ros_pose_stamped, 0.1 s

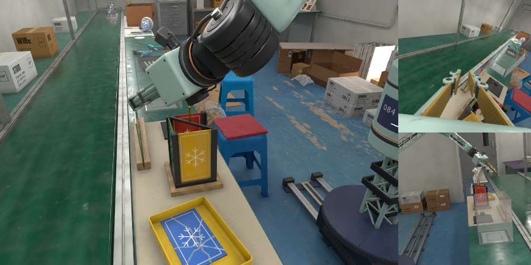R 1055 101 295, 44 -73 -52, -80 -58 13, 26. Base. Camera 1063 739 551, -20 -85 -49, -97 24 -2
pose: {position: {x: 1.0555, y: 0.1012, z: 0.2954}, orientation: {x: 0.791, y: -0.369, z: 0.404, w: 0.272}}
gripper: {position: 0.0259}
base: {forward: 0.0000, left: 0.0000, turn_left: 0.000}

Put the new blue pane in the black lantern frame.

pose: {position: {x: 1.0647, y: 0.0449, z: 0.2976}, orientation: {x: 0.756, y: -0.435, z: 0.390, w: 0.296}}
gripper: {position: 0.0244}
base: {forward: 0.0000, left: 0.0002, turn_left: 0.000}
